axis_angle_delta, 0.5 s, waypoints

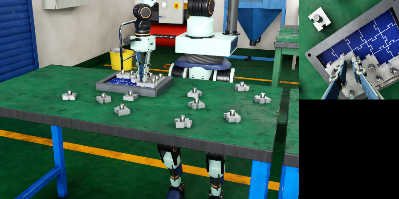R 376 -158 55, 1 0 -100, -29 -96 0, 17. Base. Camera 1763 445 480, -87 -36 -33, -38 92 0

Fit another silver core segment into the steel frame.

position: -0.1 0.1 1.4; gripper: 2.8
base: 0.0 0.0 0.0
